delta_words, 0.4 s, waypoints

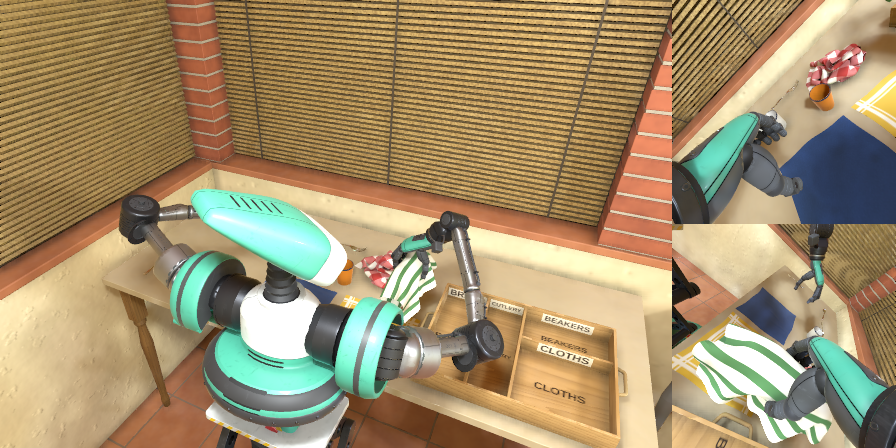R 211 864 1093, -1 100 1, -90 -1 43, 64, tips 17 5 124, 21 85 125, 4 84 125, -13 84 121, -28 82 109. L -181 918 1276, 1 100 0, -56 1 -83, 69, tips 15 -5 124, 21 -89 125, 4 -89 125, -13 -90 122, -28 -92 108. Base. Camera 1915, -1 54 84, 100 1 0

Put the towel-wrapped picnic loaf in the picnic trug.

R left 1 up 1 tipaway 0 close 15t500522498i500489499m500494499r500497500l500499500 L left 1 tipaway 0 open 1t500500500i500500500m500499500r500500500l500500500 B500497500
